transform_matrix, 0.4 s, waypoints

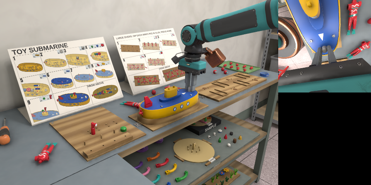R 613 -215 73, 0 0 -100, 95 -31 0, 18. Base. Camera 255 755 460, 50 -78 -38, -84 -54 -1
matrix: 0.308 0.951 -0.002 0.613 0.951 -0.308 0.000 -0.215 -0.001 -0.002 -1.000 0.073; gripper: 0.018
base: 0.000 0.000 0.000

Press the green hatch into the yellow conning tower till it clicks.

matrix: 0.308 0.951 -0.003 0.612 0.951 -0.308 0.000 -0.214 -0.001 -0.003 -1.000 0.076; gripper: 0.031
